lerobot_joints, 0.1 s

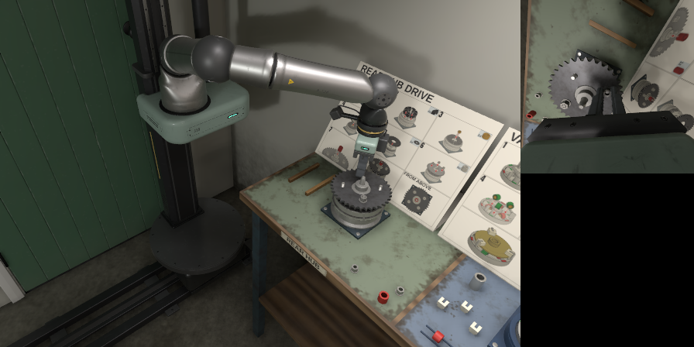R joints 20 67 72 80 -64 78 -157, 627 173 912, 1 0 -100, -50 87 -1, 13. Torso joints 510. Base. Camera 1063 -514 1559, -59 48 -65, 62 78 1
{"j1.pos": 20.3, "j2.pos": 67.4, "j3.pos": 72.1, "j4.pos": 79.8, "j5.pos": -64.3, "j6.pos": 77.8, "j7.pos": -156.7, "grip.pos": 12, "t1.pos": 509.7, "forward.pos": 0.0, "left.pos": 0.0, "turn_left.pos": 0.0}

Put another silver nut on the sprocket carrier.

{"j1.pos": 19.4, "j2.pos": 65.2, "j3.pos": 68.4, "j4.pos": 79.9, "j5.pos": -61.1, "j6.pos": 75.1, "j7.pos": -131.0, "grip.pos": 7, "t1.pos": 510.4, "forward.pos": 0.0, "left.pos": 0.0, "turn_left.pos": 0.0}
